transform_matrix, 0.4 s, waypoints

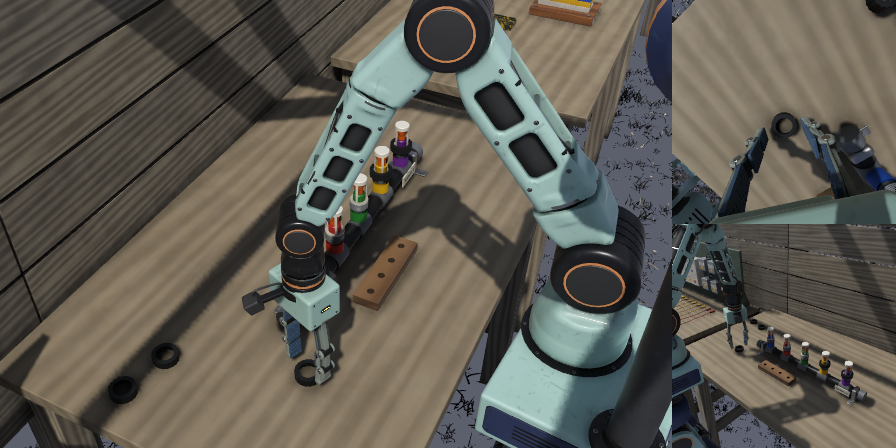R 395 134 45, 0 0 -100, 96 -27 0, 59. Base. Camera -74 765 1004, 41 -63 -65, -84 -54 -1
matrix: 0.270 0.963 0.002 0.395 0.963 -0.270 0.000 0.134 0.001 0.001 -1.000 0.045; gripper: 0.059
base: 0.000 0.000 0.000

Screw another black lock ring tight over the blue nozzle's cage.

matrix: 0.271 0.963 0.002 0.396 0.963 -0.271 0.000 0.135 0.001 0.002 -1.000 0.024
